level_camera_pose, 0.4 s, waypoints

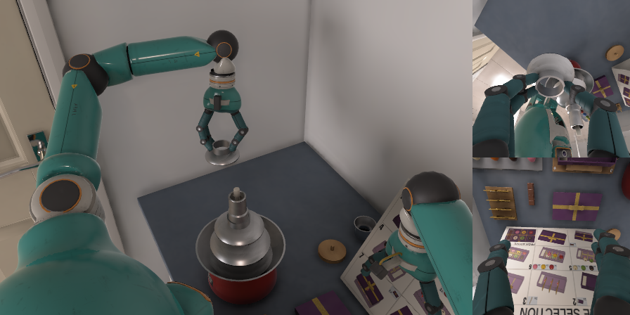R 250 676 456, 0 100 0, -50 0 87, 126, tips 0 -75 146, 12 74 147, -12 74 147. L -66 644 871, -6 97 -23, 96 0 -28, 36, tips 0 26 145, 12 -27 146, -12 -27 146. Base. Camera 924, -3 62 79, 100 5 0
R563669364500600500450500587126t500500500i500500500m500500500 L483661468494597477596500472036t500500500i500500500m500500500 B500500500

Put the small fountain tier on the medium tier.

R563670364500600500450500587126 L487645452495597476598501483022t500480493i500516496m500517496
